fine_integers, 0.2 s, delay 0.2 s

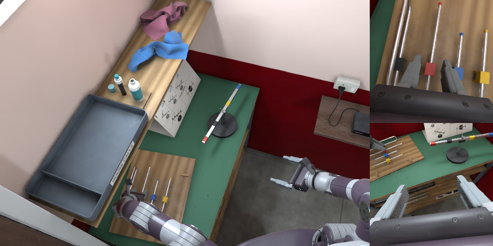R 357 -113 334, 64 51 -58, 67 -73 10, 94. L 508 481 58, 52 -25 -82, -42 -91 0, 40. Base. Camera -20 249 1475, 51 -4 -86, -22 -97 -9
35713,-11254,33438,-23836,-9974,-12898,9400,50815,48141,5850,28048,-6241,8907,4026,0,0,0

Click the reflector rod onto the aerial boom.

35686,-11252,33440,-23826,-9966,-12906,9400,50796,48141,4770,28078,-6227,8948,4026,-4,-2,2
